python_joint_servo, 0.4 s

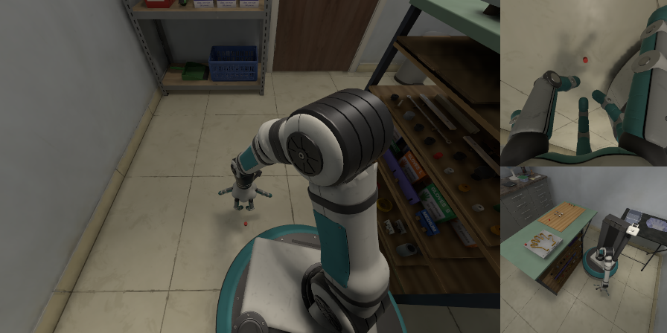R joints -44 25 125 6 34 -149, 339 291 214, -9 -1 -100, -98 -15 9, 30, tips 0 -23 146, 112 -36 130, 14 19 147, -13 18 147, -113 -36 129. Torso joints 28. Base. Head 12 54. Camera 12 202 964, 57 12 -81, 20 -98 0
arm.servo_j([-0.774, 0.444, 2.181, 0.096, 0.589, -2.605])
arm.gripper.move(0.030)
arm.move_thumb(0.000, -0.023, 0.146)
arm.move_index(0.112, -0.036, 0.130)
arm.move_middle(0.014, 0.019, 0.147)
arm.move_ring(-0.013, 0.018, 0.147)
arm.move_little(-0.113, -0.036, 0.129)
torso.move(0.028)
base.move(0.000, 0.000, 0.000)
head.move(0.201, 0.949)

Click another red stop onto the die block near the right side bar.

arm.servo_j([-0.785, 0.518, 2.195, 0.113, 0.501, -2.612])
arm.gripper.move(0.023)
arm.move_thumb(0.000, -0.020, 0.145)
arm.move_middle(0.012, 0.016, 0.145)
arm.move_ring(-0.011, 0.015, 0.145)
arm.move_little(-0.112, -0.037, 0.130)
